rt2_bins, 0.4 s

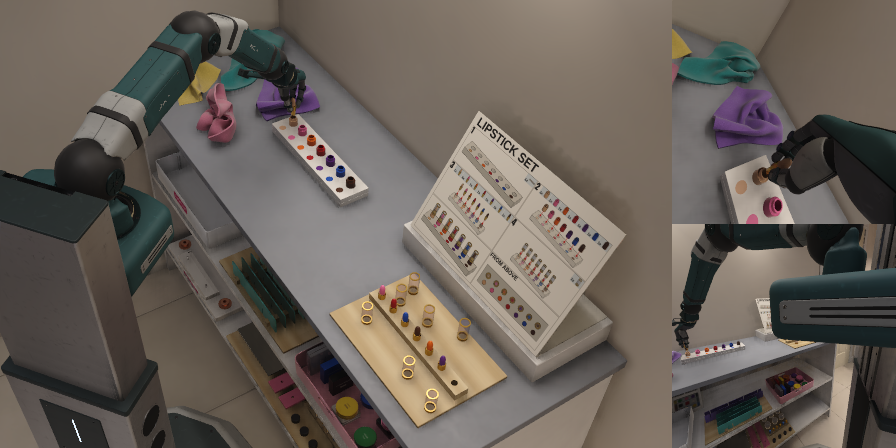R 786 -62 91, 3 0 -100, 99 -11 3, 8, tips 15 35 124, 24 57 125, 7 58 125. Base. Camera -798 -753 1401, 66 24 -71, 35 -94 1

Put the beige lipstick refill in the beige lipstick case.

0 128 128 126 128 128 128 255 128 128 128 128 128 128 128 128 128 128 128 128
